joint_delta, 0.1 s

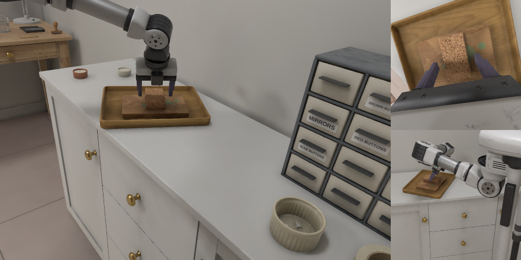R joints -5 104 108 97 105 74 78, 743 -333 71, 45 4 -89, 11 -99 1, 82. Torso joints 618. Camera -108 -373 427, 86 -10 -49, -6 -99 9

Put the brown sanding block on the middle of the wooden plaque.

R493536466531464529492500
